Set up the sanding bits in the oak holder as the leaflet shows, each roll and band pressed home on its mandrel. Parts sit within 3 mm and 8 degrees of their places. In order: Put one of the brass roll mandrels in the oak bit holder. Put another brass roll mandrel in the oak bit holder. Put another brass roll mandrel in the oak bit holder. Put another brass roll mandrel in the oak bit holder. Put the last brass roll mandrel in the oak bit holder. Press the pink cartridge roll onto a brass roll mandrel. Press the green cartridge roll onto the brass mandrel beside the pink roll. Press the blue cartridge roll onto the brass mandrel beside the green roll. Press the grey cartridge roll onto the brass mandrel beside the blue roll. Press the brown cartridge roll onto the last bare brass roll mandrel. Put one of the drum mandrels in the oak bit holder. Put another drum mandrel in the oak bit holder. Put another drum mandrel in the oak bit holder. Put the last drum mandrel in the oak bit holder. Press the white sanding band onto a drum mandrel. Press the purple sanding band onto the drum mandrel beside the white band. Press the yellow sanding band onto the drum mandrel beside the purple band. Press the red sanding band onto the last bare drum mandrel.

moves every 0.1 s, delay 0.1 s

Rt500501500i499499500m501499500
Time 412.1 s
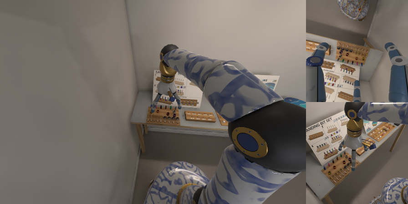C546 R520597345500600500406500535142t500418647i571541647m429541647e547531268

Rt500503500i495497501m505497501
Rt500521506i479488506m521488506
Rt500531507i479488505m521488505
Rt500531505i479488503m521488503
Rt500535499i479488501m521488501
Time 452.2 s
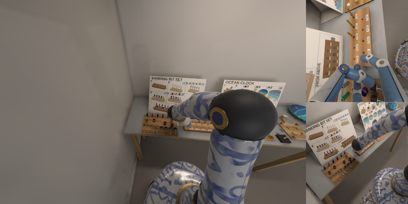C546 R563647348553581526450555433026t500528602i515509647m485509646e545535280

R442501501473492513500
R442503502473492513500
R444505503473492513500
R446507504474492512500
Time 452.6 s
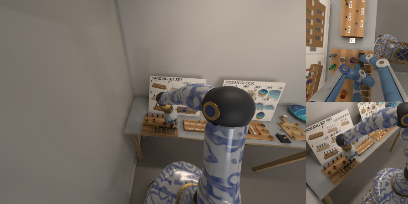C546 R539648347537593498454517413026t500528602i515509647m485509646e544541290

R450509505473492512500
R454510505473492513500
R462511504474492512500
R470512503477493511500
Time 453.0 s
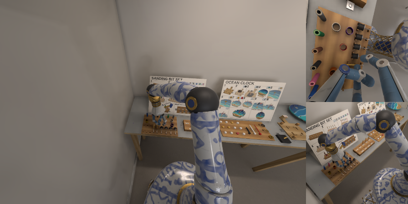C546 R517651347524591466465476410026t500528602i515509647m485509646e541557308

R478514503481494509500
R485514503485496507500
R492513501491498504500
R497512500496499502500
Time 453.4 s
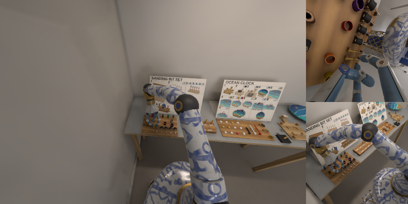C546 R507656348518581444477448418026t500528602i515509647m485509646e537576320

hold
R500502500
R500500500
R500500500
R500501500
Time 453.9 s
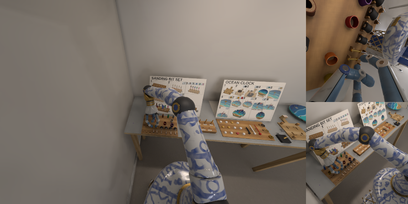C546 R506659348517579441479445420026t500528602i515509647m485509646e536580321

R500503500
R500506500500500501500
R500508500
R500508500
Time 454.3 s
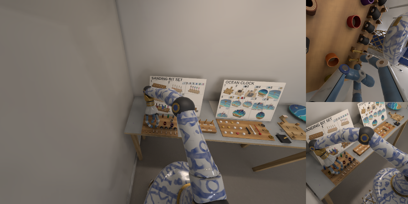C546 R506661348517579441479444420026t500528602i515509647m485509646e536580321

R500507500
R500505500
hold
hold
